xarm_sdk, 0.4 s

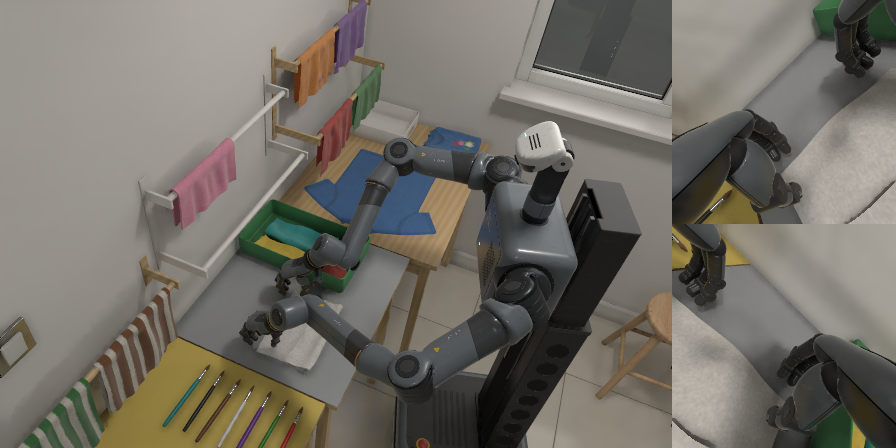R 632 -30 41, -6 0 -100, 99 -15 -6, 38, tips 17 20 124, 26 74 125, 6 74 125, -15 74 121. L 680 148 39, -7 2 -100, -90 43 7, 39, tips 17 -19 123, 26 -75 124, 6 -75 125, -15 -75 121. Base. Camera 465 1039 1346, 4 -73 -68, -99 -12 7
right.set_servo_cartesian([631.8, -29.9, 41.3, -176.4, 0.3, 81.4])
right.set_gripper_position(338)
right.move_thumb(16.6, 19.5, 123.7)
right.move_index(26.0, 74.1, 124.8)
right.move_middle(5.6, 74.3, 124.9)
right.move_ring(-15.0, 74.5, 121.2)
left.set_servo_cartesian([680.2, 147.6, 38.6, 175.9, -0.5, -115.8])
left.set_gripper_position(348)
left.move_thumb(16.9, -19.1, 123.3)
left.move_index(26.1, -74.8, 124.5)
left.move_middle(5.6, -74.9, 124.8)
left.move_ring(-15.1, -75.2, 121.0)
base.move(0.0, 0.0, 0.0)

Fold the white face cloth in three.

right.set_servo_cartesian([633.1, -30.7, 19.3, -176.6, 0.2, 81.3])
right.set_gripper_position(339)
right.move_thumb(16.7, 19.8, 123.7)
right.move_index(25.8, 73.7, 124.8)
right.move_middle(5.6, 73.8, 124.9)
right.move_ring(-14.8, 74.1, 121.2)
left.set_servo_cartesian([681.2, 146.6, 16.8, 176.3, -0.6, -115.8])
left.set_gripper_position(350)
left.move_thumb(17.0, -19.4, 123.4)
left.move_index(25.9, -74.9, 124.4)
left.move_middle(5.6, -74.2, 124.7)
left.move_ring(-14.9, -74.6, 121.0)
base.move(0.0, 0.1, 0.0)
